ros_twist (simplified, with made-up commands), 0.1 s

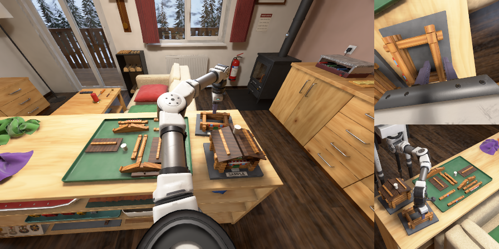R 874 -176 90, 0 1 -100, 99 -11 0, 33. Base. Camera 253 -2 530, 74 -1 -67, -2 -100 0

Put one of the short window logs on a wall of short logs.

twist: {linear: {x: 0.005, y: 0.242, z: -0.006}, angular: {x: 0.00, y: 0.00, z: 0.00}}
gripper: {position: 0.000}
cmd_vel: {linear: {x: 0.000, y: 0.000}, angular: {z: 0.00}}
